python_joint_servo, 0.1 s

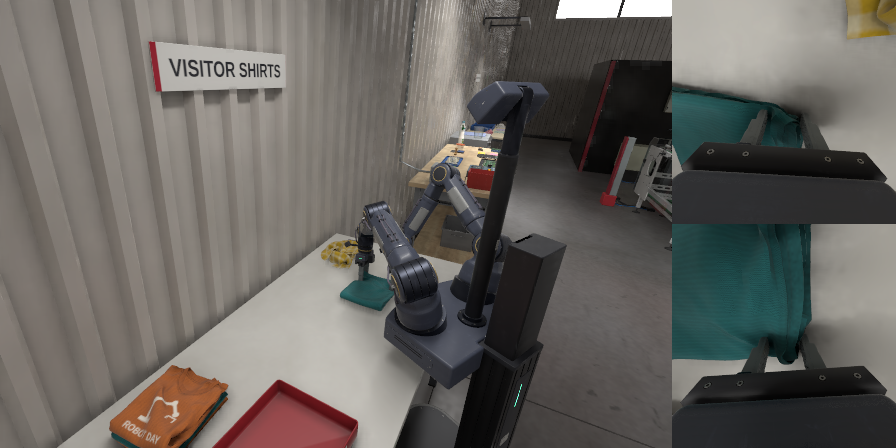R joints -2 56 0 110 -38 18 14, 420 -114 18, 0 16 -99, 43 -89 -14, 44. L joints -25 86 -5 47 -17 65 61, 555 -53 17, -12 9 -99, 43 -89 -14, 48. Torso joints 590. Base. Camera -518 937 889, 73 -56 -39, -59 -81 4
right.servo_j([-0.042, 0.978, -0.001, 1.915, -0.671, 0.316, 0.242])
right.gripper.move(0.044)
left.servo_j([-0.437, 1.501, -0.079, 0.824, -0.296, 1.134, 1.067])
left.gripper.move(0.048)
torso.move(0.590)
base.move(0.000, 0.000, 0.000)

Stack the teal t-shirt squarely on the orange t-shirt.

right.servo_j([-0.050, 0.981, -0.003, 1.917, -0.670, 0.313, 0.248])
right.gripper.move(0.041)
left.servo_j([-0.433, 1.493, -0.081, 0.844, -0.297, 1.121, 1.067])
left.gripper.move(0.042)
